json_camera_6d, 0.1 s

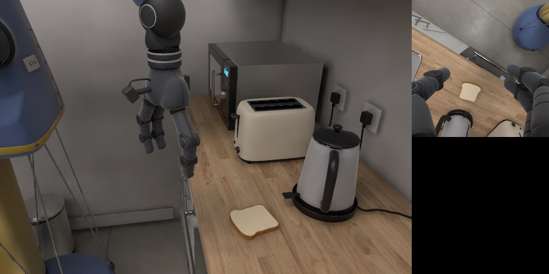R -75 32 647, -1 90 44, -62 -35 70, 99, tips 0 -66 177, 15 56 178, -15 56 178. Camera 594, 0 -89 -45
{"arm": {"position": [-0.075, 0.032, 0.647], "rotation": [-0.787, 0.266, -0.556, -0.617, -0.355, 0.703], "gripper": 0.099, "thumb": [0.000, -0.066, 0.177], "index": [0.015, 0.056, 0.178], "middle": [-0.015, 0.056, 0.178]}}

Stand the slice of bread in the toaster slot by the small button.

{"arm": {"position": [-0.039, 0.043, 0.671], "rotation": [-0.687, 0.322, -0.651, -0.727, -0.308, 0.614], "gripper": 0.082, "thumb": [0.000, -0.057, 0.177], "index": [0.015, 0.044, 0.178], "middle": [-0.015, 0.044, 0.178]}}
